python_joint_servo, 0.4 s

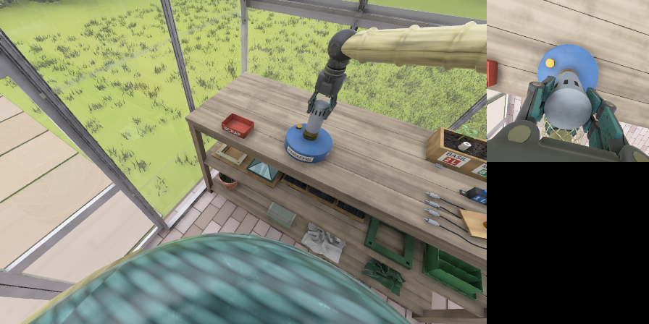R joints 113 18 62 85 -65 -72 -113, 820 24 211, 1 0 -100, -16 -99 0, 55. Torso joints 658. Camera 120 31 680, 56 26 -78, 42 -91 0
arm.servo_j([1.978, 0.309, 1.076, 1.477, -1.138, -1.265, -1.971])
arm.gripper.move(0.055)
torso.move(0.658)

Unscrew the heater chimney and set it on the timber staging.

arm.servo_j([1.925, 0.328, 1.160, 1.472, -1.199, -1.322, -2.658])
arm.gripper.move(0.074)
torso.move(0.659)
